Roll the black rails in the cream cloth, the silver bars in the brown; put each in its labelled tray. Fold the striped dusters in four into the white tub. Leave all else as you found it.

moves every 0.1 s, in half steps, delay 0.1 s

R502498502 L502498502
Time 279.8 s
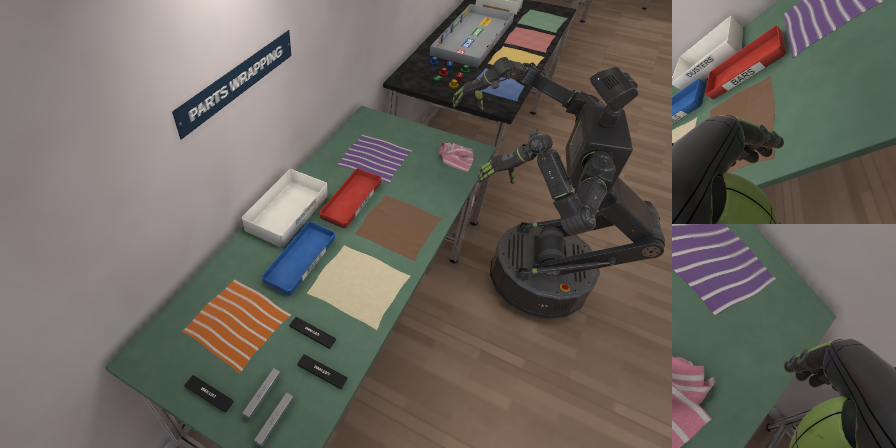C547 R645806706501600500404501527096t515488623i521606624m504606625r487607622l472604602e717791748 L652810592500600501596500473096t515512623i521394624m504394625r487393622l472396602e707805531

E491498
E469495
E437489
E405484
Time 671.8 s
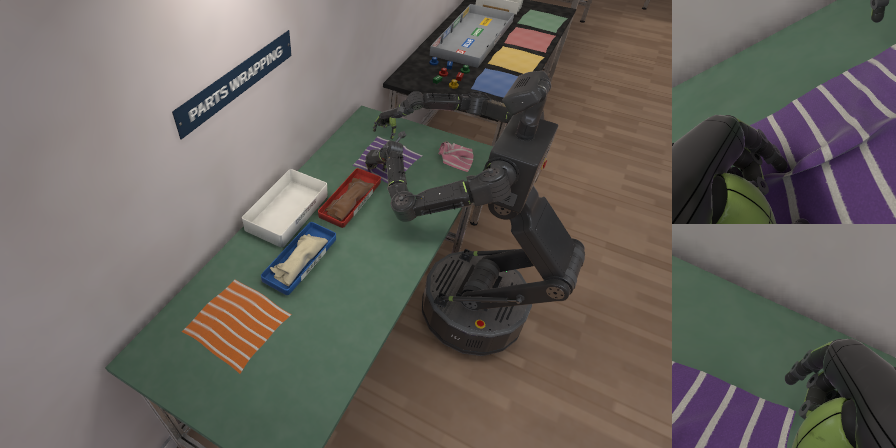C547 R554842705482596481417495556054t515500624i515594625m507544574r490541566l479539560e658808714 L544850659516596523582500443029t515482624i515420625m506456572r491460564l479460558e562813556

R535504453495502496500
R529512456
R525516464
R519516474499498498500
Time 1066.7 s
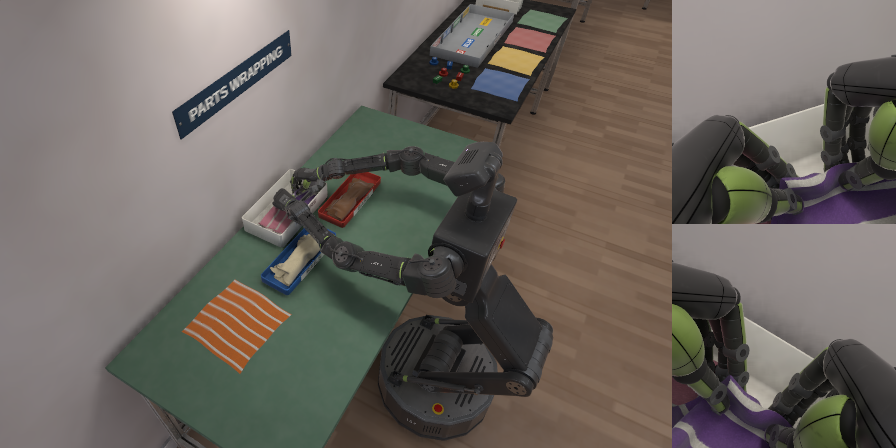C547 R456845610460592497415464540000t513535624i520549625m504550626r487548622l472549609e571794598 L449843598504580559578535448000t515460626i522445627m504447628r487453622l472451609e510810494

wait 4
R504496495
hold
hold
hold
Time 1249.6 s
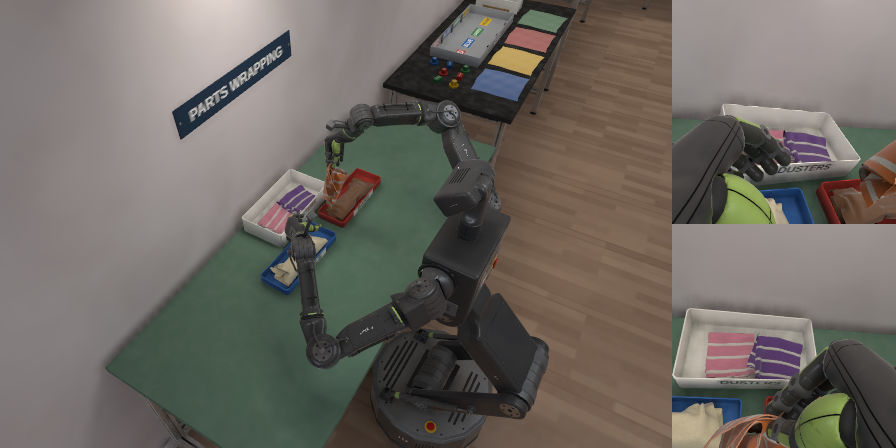C547 R495769562487594468444519581000t513539625i521553626m504551626r487546622l472549609e589733580 L476795521545552573585500447057t515489625i521417625m504417625r487416622l473415609e492802405

R503496498507510496500 L509502504502500499500
R504496500505506497500 L508500502502500499500
R504498500502504499500 L506498501502500499500
L503498501
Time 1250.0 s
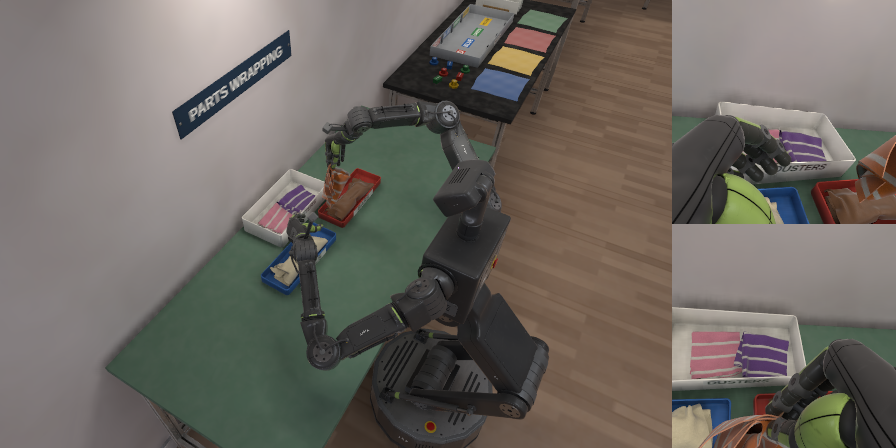C547 R495769562488596473450517585000t513539625i521553626m504551626r487546622l472549609e587731577 L477795522546550574585500447057t515489625i521417625m504417625r487416622l473415609e492803405

hold
hold
hold
hold
hold
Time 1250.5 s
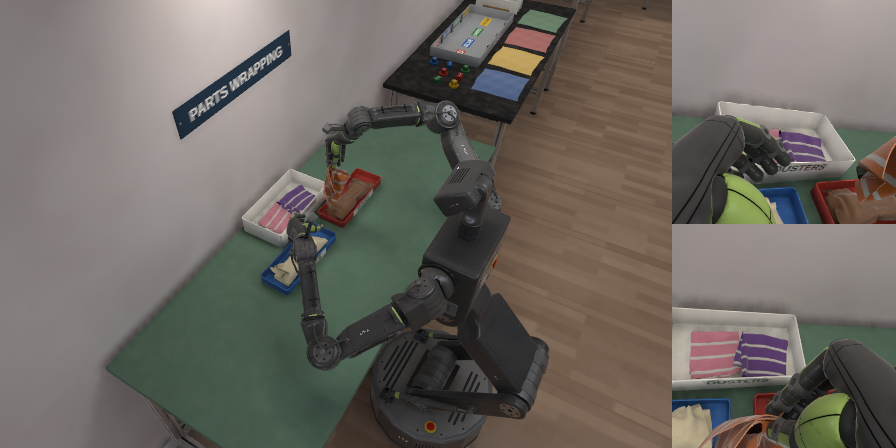C547 R495769562487596473450517585000t513539625i521553626m504551626r487546622l472549609e587731577 L477795522546550574585500447057t515489625i521417625m504417625r487416622l473415609e492804404

L504498502t500498500i500501500m500501500r500501500l500502500
L508502509502498499500t500494500i500505500m500505500r500505500l500506500
L515504517502496499500l500506500
L520508525503494498500t500495500i500505500m500505500r500505500
L524510530506492499500i500501500m500501500r500503500
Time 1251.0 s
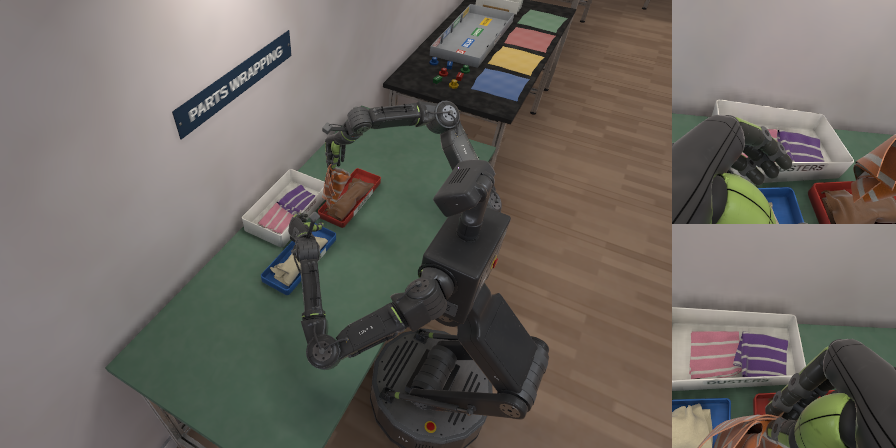C547 R495769562487596473450517585000t513539625i521553626m504551626r487546622l472549609e587731577 L479796524545549575586500449048t515484625i521422625m504421625r487421622l473420609e492804406

L525510532506492499500t501492499i500504500m500502500
L526510531505492497500t500497500i500502500
L524508530505490497500t500491498i500506499m500504499
L523506528505490497500t499504500i500499500m500501500
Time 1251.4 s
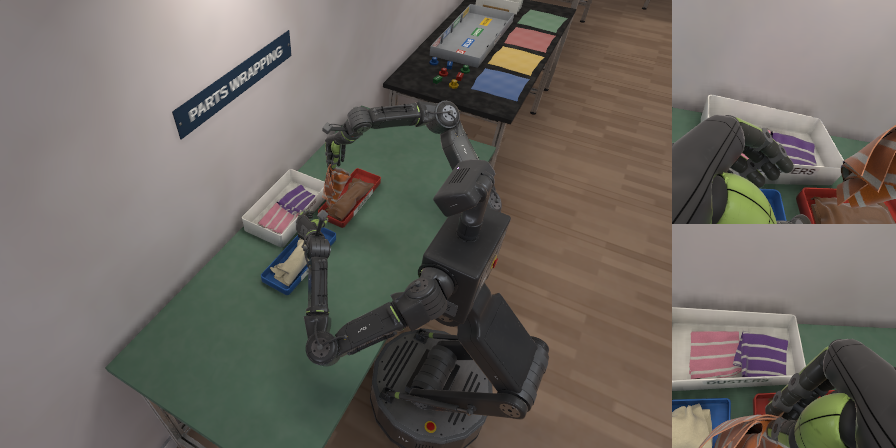C547 R495769562487596473450517585000t513539625i521553626m504551626r487546622l472549609e587731577 L484799532540544581590500456038t515478624i521426625m504424625r487423622l473421609e491810412

R503498501 L521506527505492497500t500504500
L520504525506494499500
L519502526504494500500e498514527
L518500524
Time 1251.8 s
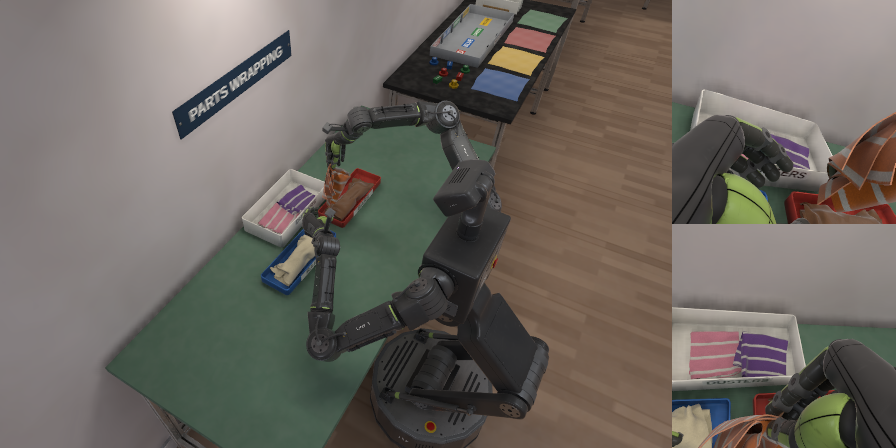C547 R495769562487596473450517585000t513539625i521553626m504551626r487546622l472549609e587731577 L488800537537540584592500460042t515482624i521424625m504424625r487423622l473421609e492814417

L517500523500496500500
L517502523502496499500
L518502522502496499500
L517500520502496499500
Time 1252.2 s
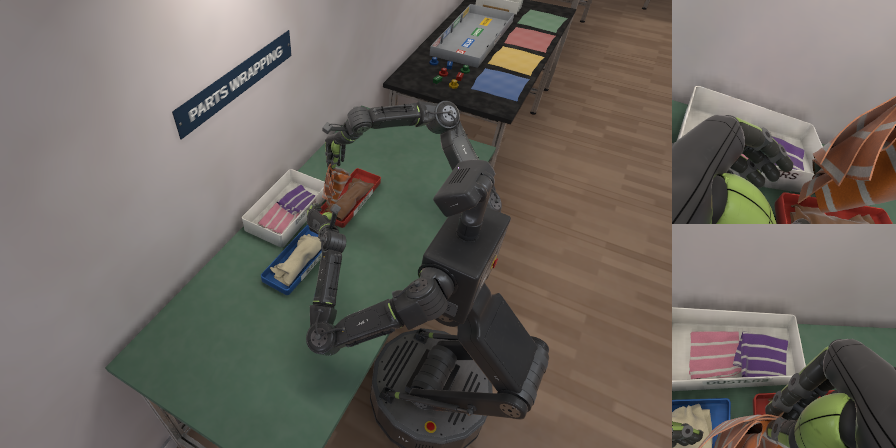C547 R495769562487596473450517585000t513539625i521553626m504551626r487546622l472549609e587731577 L491801543534539585593500463043t515482624i521424625m504424625r487423622l473421609e491817423

L514498519502496499500
L513498518503496501500
L510498512
L508498509500498500500
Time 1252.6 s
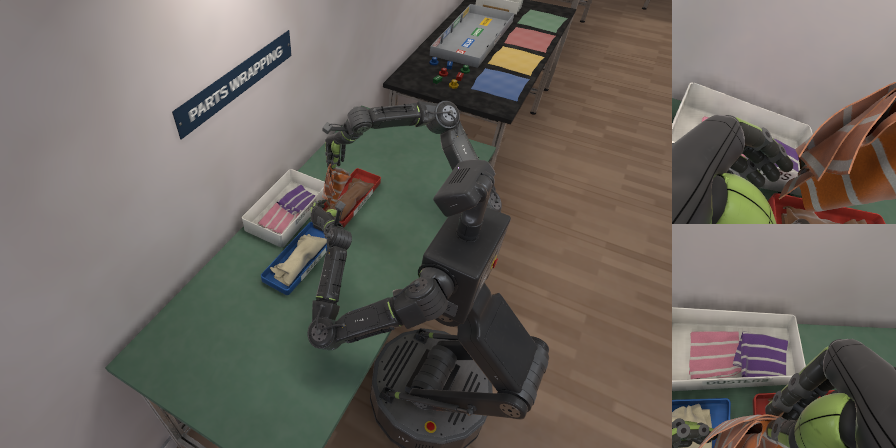C547 R495769562487596473450517585000t513539625i521553626m504551626r487546622l472549609e587731577 L493801547532538587594500465043t515482624i521424625m504424625r487423622l473421609e492820429

hold
L503498501
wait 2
Lt500496500i500505500m500505500r500506500l500506500
hold
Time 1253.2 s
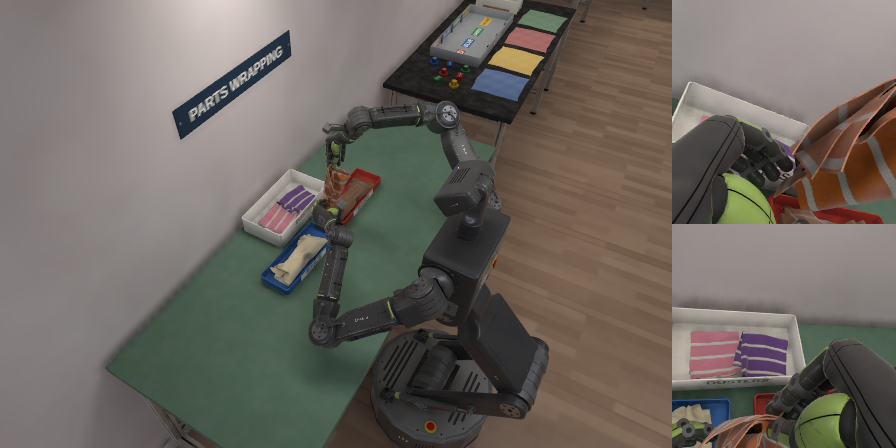C547 R495769562487596473450517585000t513539625i521553626m504551626r487546622l472549609e587731577 L494801548532538587594500466041t515482624i521425625m504425625r487424622l473422609e492820431

Lt500496500i500505500m500505500r500506500l500506500
Lt500496500i500505500m500505500r500506500l500506500
Li500505500m500505500r500506500l500506500
Lt500497500i500505500m500505500r500506500l500505500
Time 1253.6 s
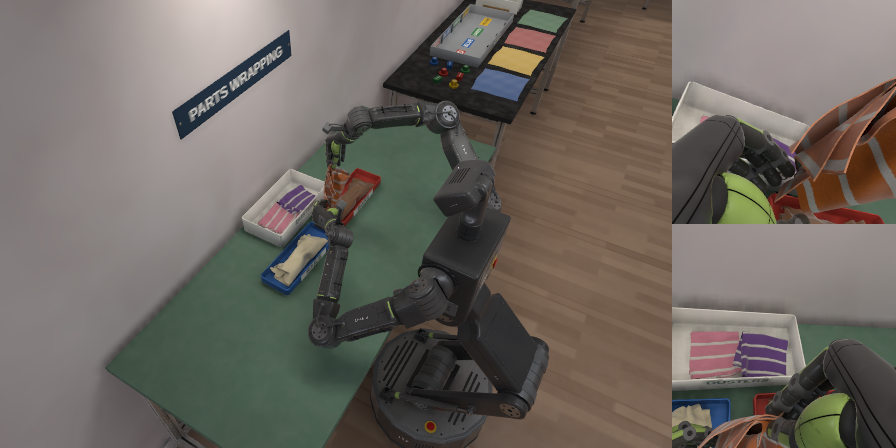C547 R495769562487596473450517585000t513539625i521553626m504551626r487546622l472549609e587731577 L494801548532538587594500466031t515477624i521431625m504431625r487431622l472429609e492820431

Lt500497500i500505500m500505500r500506500l500505500
Lt500496500i500505500m500505500r500506500l500504500
Li500505500m500505500r500506500l500505500
Lt500496500i500505500m500505500r500506500l500504500
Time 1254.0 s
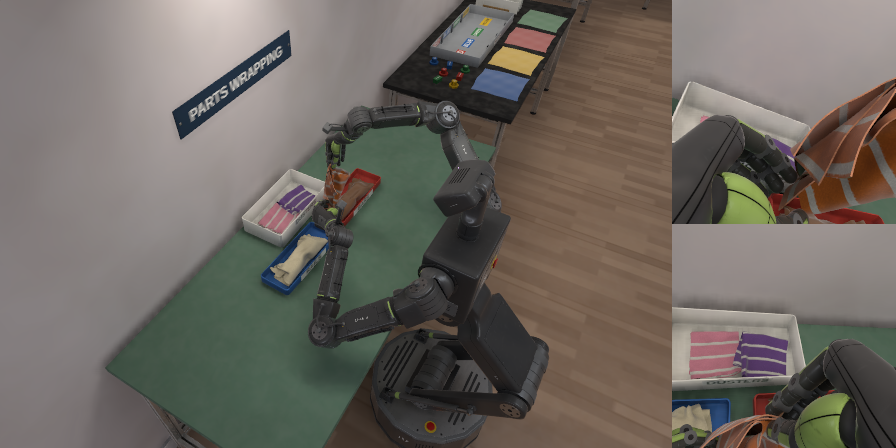C547 R495769562487596473450517585000t513539625i521553626m504551626r487546622l472549609e587731577 L494801548532538587594500466021t515473624i521437625m504437625r487439622l472435609e492820431

Lt500496500i500505500m500505500r500506500l500504500
Lt499496500i500505500m500505500r500506499l500504500
Lt499496500i500505500m500505500r500506499l500504500
Lt500496500i500506500m500505500r500506500l500504500
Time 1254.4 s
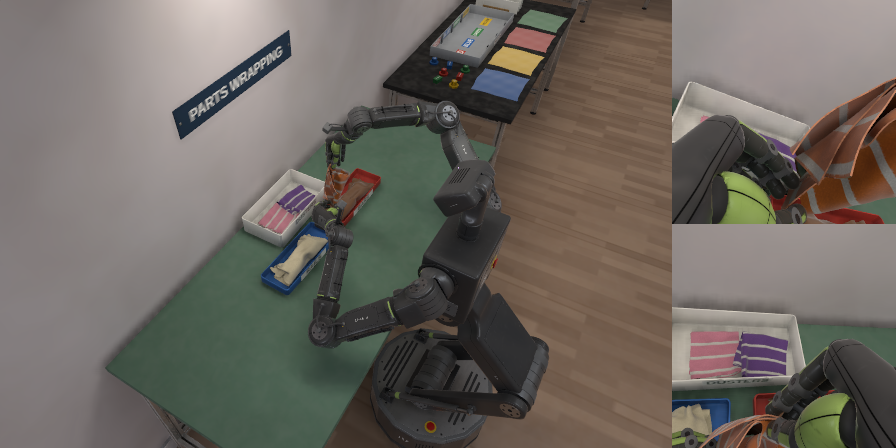C547 R495769562487596473450517585000t513539625i521553626m504551626r487546622l472549609e587731577 L494801548532538587594500466011t515469624i521443626m504443626r487446622l472441609e492820431

Lt500495500i500506500m500506500r500505500l500504500
Lt500495500i500506499m500506499r500504500l500505500
Lt500495500i500506498m500506499l500505500
Lt500495500m500504500l501505500
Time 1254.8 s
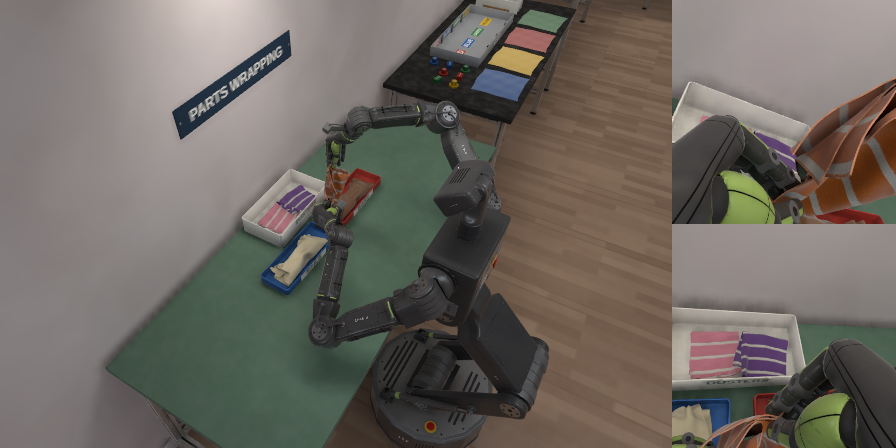C547 R495769562487596473450517585000t513539625i521553626m504551626r487546622l472549609e587731577 L494801548532538587594500466000t515464624i521450625m504450625r487452622l472446609e492820431

Lt500494500l501504500
Lt500493499
Lt501487496i499505498m501504498
Lt502476491i498512496m501507496
